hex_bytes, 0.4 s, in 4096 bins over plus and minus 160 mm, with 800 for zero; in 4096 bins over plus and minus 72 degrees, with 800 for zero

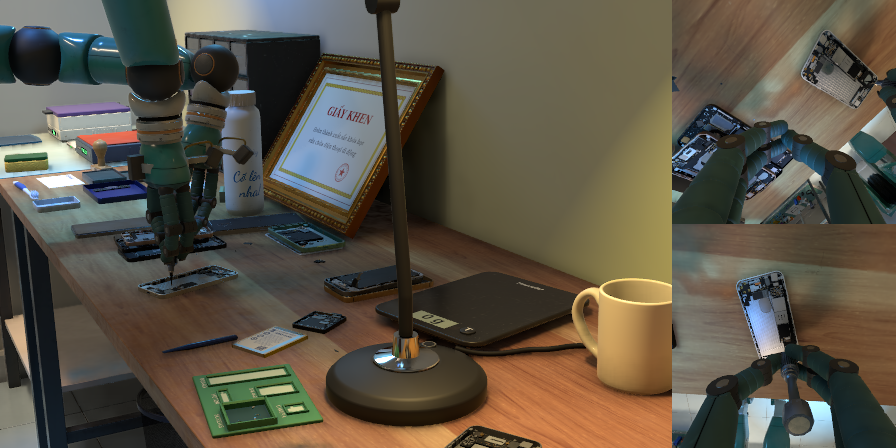R -230 332 1192, 1 100 1, 55 0 -83, 4, tips 0 -10 145, 12 9 146, -12 13 145. L -231 335 1341, -20 95 -23, -33 -29 -90, 0, tips 0 6 145, 12 -4 146, -12 -3 146. Base. Camera 391, -1 25 97, 100 2 0

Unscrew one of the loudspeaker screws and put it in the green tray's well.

7FA803830800800800FFF800800800800800800800800800800800800800800800FFF800800800800800800800800800800800800
